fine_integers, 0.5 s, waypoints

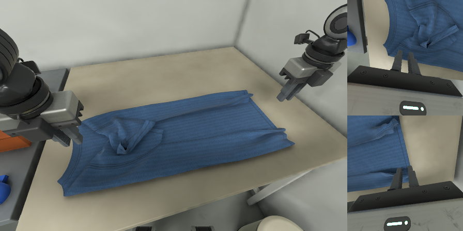R 468 -340 556, 8 2 -100, 23 -97 0, 16. L 304 228 571, 9 2 -100, 23 -97 0, 16. Base. Head 0 48. Camera 119 0 857, 67 0 -74, 0 -100 0
46806,-33954,55641,-31086,-3563,-1266,1611,30422,22808,57063,-31110,-3568,-1492,1620,0,0,0,-1,8386

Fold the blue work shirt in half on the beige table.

45513,-34937,57475,-31151,-3567,-553,1611,30629,26976,59535,-31139,-3547,-1103,1620,0,-5,-1,-9,8379
